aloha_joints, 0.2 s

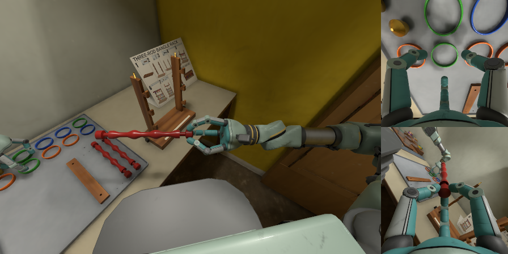R joints 70 68 -92 139 26 15 110, 342 -58 248, 16 99 5, 95 -16 26, 20, tips 0 -18 146, 15 9 146, -15 9 146. L joints 86 68 -95 61 -117 98 -54, 477 610 52, 0 0 -100, 96 -29 0, 75, tips 0 46 147, 40 -23 147, -39 -23 147. Torso joints 299. Base. Head -10 48. Camera 102 -13 552, 66 -12 -75, -17 -98 0
[1.505, 1.186, -1.664, 1.059, -2.036, 1.703, -0.945, 0.53, 0.000, 0.046, 0.147, 0.040, -0.023, 0.147, -0.039, -0.023, 0.147, 1.225, 1.192, -1.611, 2.432, 0.460, 0.269, 1.914, 0.14, 0.000, -0.018, 0.146, 0.015, 0.009, 0.146, -0.015, 0.009, 0.146, 0.299, 0.000, 0.000, 0.000, -0.175, 0.838]

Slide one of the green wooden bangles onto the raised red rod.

[1.467, 1.176, -1.656, 1.039, -2.015, 1.664, -0.938, 0.53, 0.000, 0.046, 0.146, 0.040, -0.023, 0.146, -0.039, -0.023, 0.146, 1.241, 1.194, -1.620, 2.435, 0.459, 0.264, 1.926, 0.03, 0.000, -0.002, 0.138, -0.005, -0.003, 0.134, 0.005, -0.003, 0.132, 0.299, 0.000, 0.000, 0.000, -0.174, 0.838]
